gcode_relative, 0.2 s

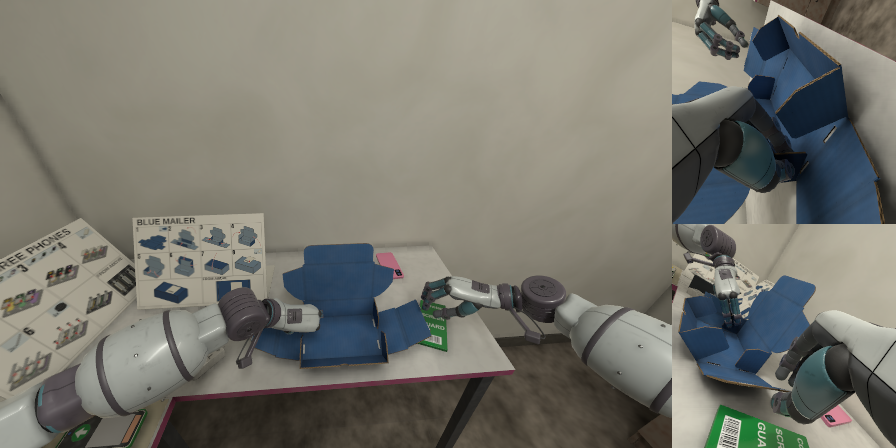R 680 -284 96, 24 50 -83, 38 74 55, 18, tips 21 39 153, 29 77 154, 6 78 154. L 682 84 44, 61 3 -79, -6 100 -1, 0, tips 21 -49 153, 31 -67 154, 6 -66 153. Base. Head -1 31. Camera 190 -2 674, 86 -1 -52, -1 -100 0

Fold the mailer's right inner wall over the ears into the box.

T1 G91 G1 X0.1 Y-11.3 Z-16.3 A2.0 B-0.9 C-3.6 S5.7
T1 M100 (thumb) 1.1 12.3 -4.0
T1 M100 (index) 0.0 -7.7 -1.9
T1 M100 (middle) 0.0 -2.1 -2.0
T2 G91 G1 X0.0 Y0.0 Z0.0 A0.0 B0.0 C0.0 S0.1
